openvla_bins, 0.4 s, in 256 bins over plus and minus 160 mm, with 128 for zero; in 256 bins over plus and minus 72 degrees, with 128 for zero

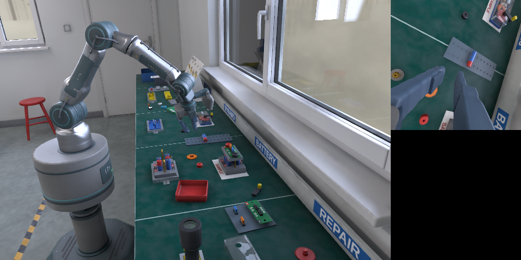R -10 -12 1343, 15 69 71, 92 -37 16, 24. Base. Camera 629, -5 -92 -39

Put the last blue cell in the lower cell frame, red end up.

169 113 181 164 123 152 68 128 128 128
